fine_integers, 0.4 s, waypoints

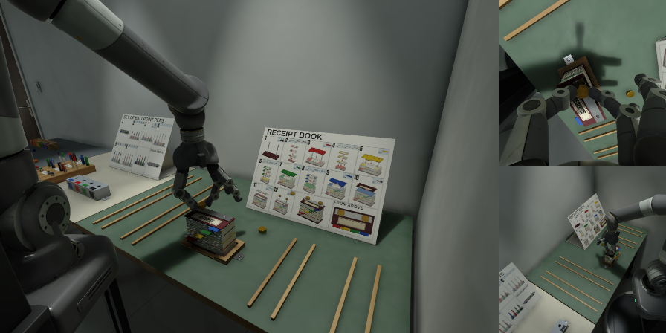R 312 -250 124, 1 -1 -100, 54 -84 2, 18, tips 0 -22 176, 30 95 175, 0 19 177, -30 99 175. Base. Camera -286 -435 449, 93 7 -35, 7 -100 -3
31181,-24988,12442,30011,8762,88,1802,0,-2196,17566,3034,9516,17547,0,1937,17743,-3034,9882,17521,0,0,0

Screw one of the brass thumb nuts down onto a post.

31181,-24988,12442,31085,-3277,-20,300,0,-1247,17163,3034,9522,17541,0,628,17249,-3034,9871,17528,41,-4,-2
